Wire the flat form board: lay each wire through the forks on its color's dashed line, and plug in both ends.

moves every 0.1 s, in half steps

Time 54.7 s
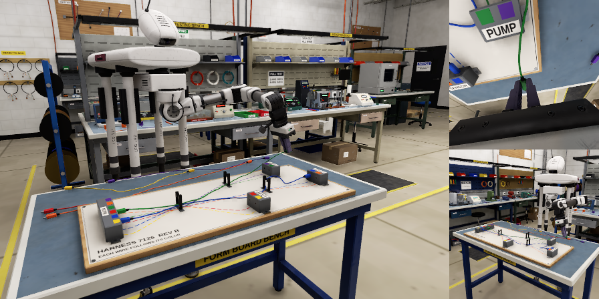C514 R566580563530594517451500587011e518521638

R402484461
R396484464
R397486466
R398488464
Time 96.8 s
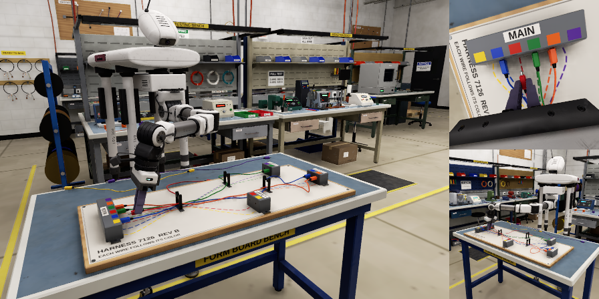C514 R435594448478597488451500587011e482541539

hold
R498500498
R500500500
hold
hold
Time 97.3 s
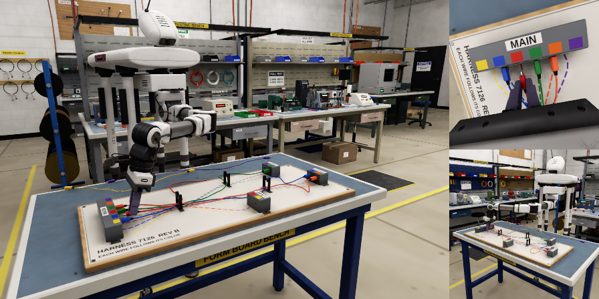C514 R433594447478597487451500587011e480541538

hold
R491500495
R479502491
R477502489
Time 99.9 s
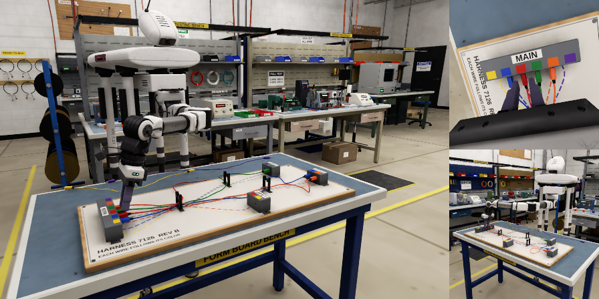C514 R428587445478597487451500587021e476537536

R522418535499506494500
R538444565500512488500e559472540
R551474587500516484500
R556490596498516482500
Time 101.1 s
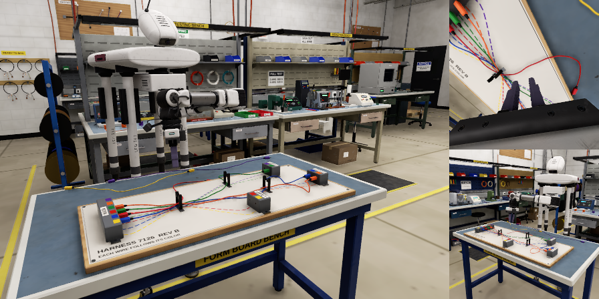C514 R459574499509599486485515598021e512523575

R558502598498518482500
R558502598501516480500
R558502598501516480500
R558502596501518480500
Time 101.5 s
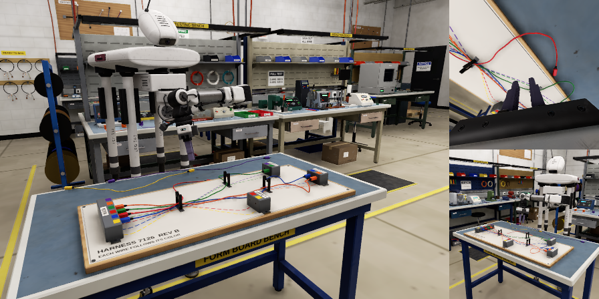C514 R471575519521596483500517599021e519520596

R556510594500518482500
R555524592500516482500
R543548574500512486500e508526594
R525572544499508492500
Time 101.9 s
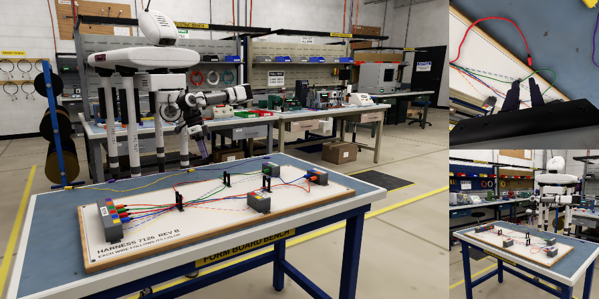C514 R482580538531593480513517598021e521522619

R510580517
R503566504
R500542500
R498518500
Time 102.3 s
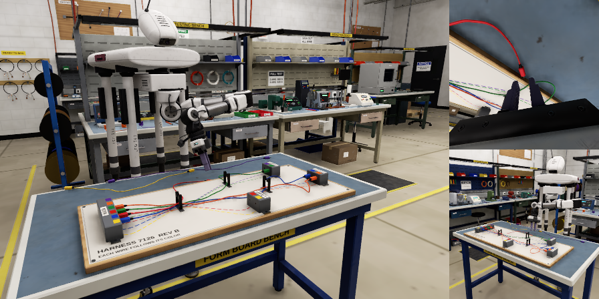C514 R483593540531593479515517597021e522528621

hold
R500500500
hold
hold
R501520496
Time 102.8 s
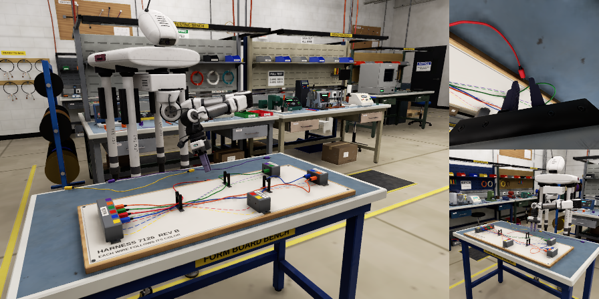C514 R483594540531593479515517597021e522528620

R499542494500498500500
R499550492
R499542492
R499524496
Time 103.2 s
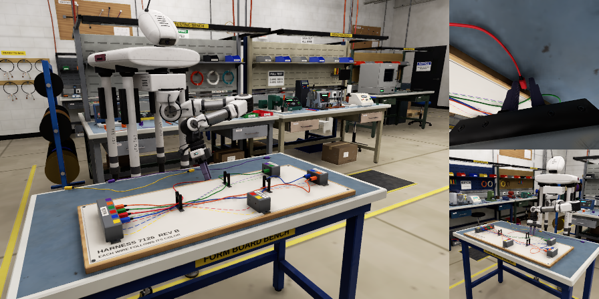C514 R483603539532593479514517598021e523533617

R500512498
hold
hold
R500504500500500500479
hold
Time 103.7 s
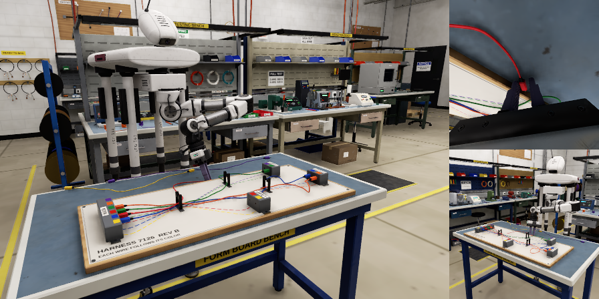C514 R483604539532593480514516598018e523533617

hold
hold
hold
hold
R503488496
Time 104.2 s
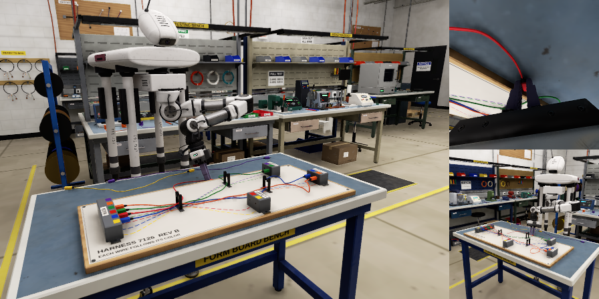C514 R482603539532593480514516598011e523533617

R503462496e501486510
R502430500e496470512
R504404501500498500500e494454513
R517396496502490500500e491446507
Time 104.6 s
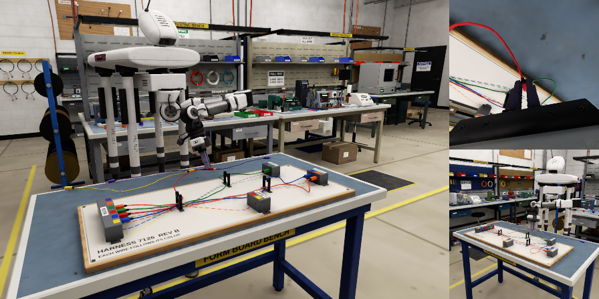C514 R483587538532593480513517598011e522527619

R534400488506480501500e490446497
R551414482508470501500e491452489
R561434480510464501500
R565450480510462501500
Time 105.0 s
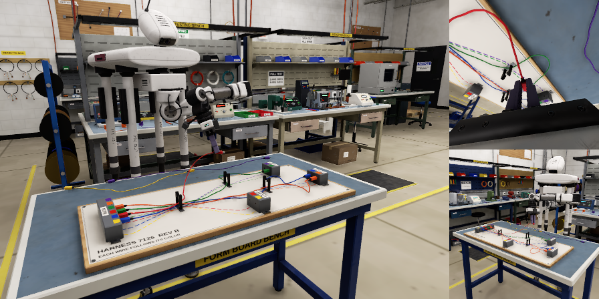C514 R494571535533594493490511599011e521517617

R565458480510462501500
R565458478510462501500
R568460475510462501500
R575468467508464499500
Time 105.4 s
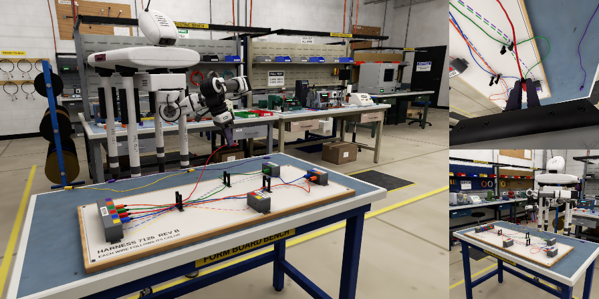C514 R506563531532594507467504594011e519511611

R585480455508470499500
R590498443506478501500
R589518435
R586532431500496498500
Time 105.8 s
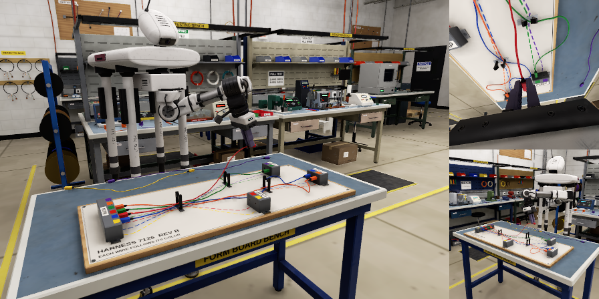C514 R527563518529594517451499587011e518511599

R584536428
R573536419498502498500
R554536408
R519528400
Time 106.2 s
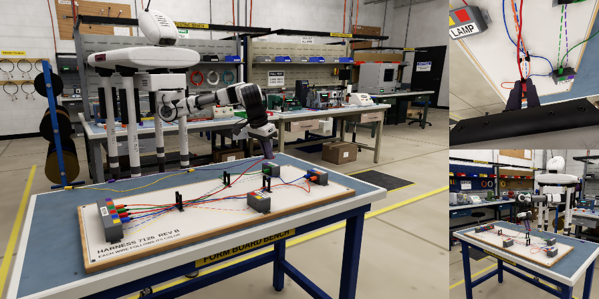C514 R540570501529594517451499587011e515517583

R481520397
R453510397
R441508399
R436506401
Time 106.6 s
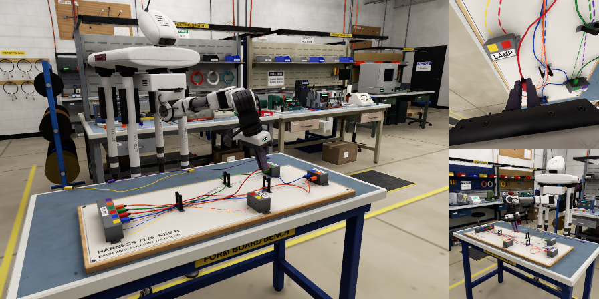C514 R531572480529594517451500587011e504521562

R436506401
R441506412
R451508429
R461510442
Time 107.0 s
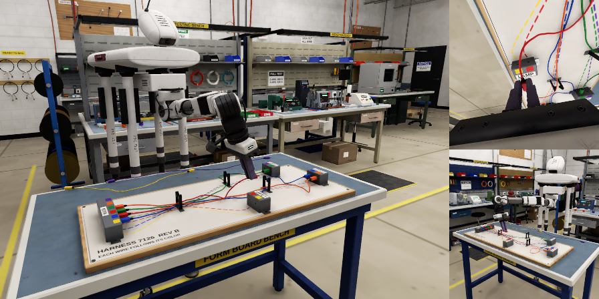C514 R520573463530594517451500587011e485525543

R462516451
R452544467
R449572489
R464582515
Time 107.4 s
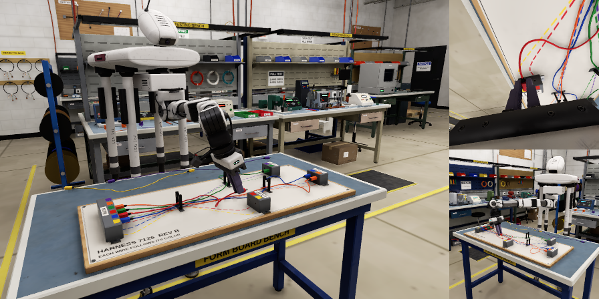C514 R510584458531594517451500587011e477530537

R479576534
R499550542
R511526540
R511508524
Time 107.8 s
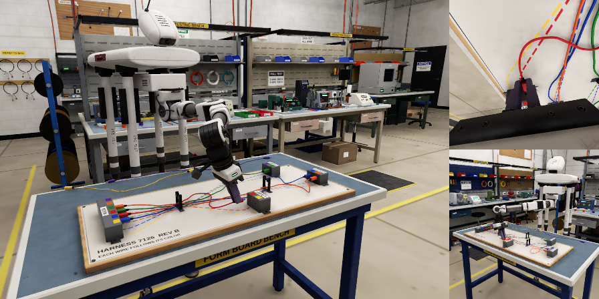C514 R510593466530594516451500587011e490533546

R505502509
hold
hold
hold
R510502497
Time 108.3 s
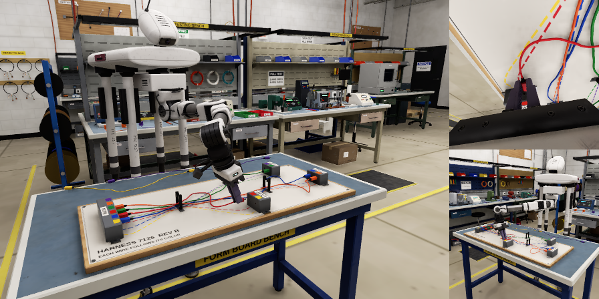C514 R511593466530594517451500587011e491533547

R521504495
R520504499
R516500504
R515498506
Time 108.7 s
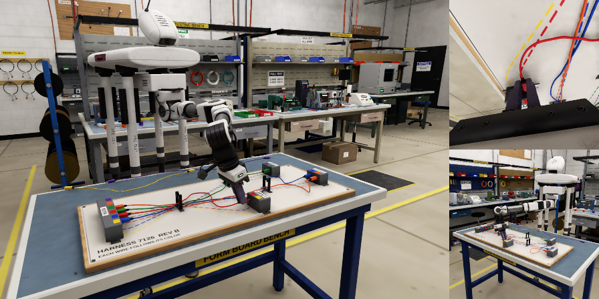C514 R514594466530594516451500587011e491533546

R515498508
R517500510
R519500511
R517500510
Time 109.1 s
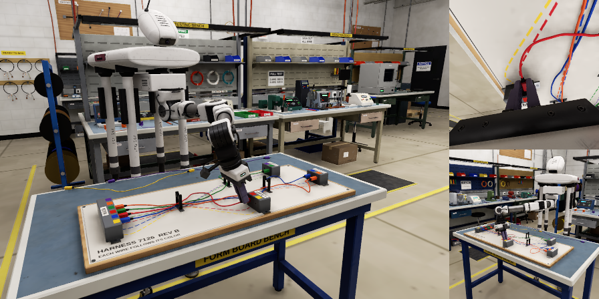C514 R516594467529594516452500588011e492533547

hold
hold
R504500503
R498500498
R496498497
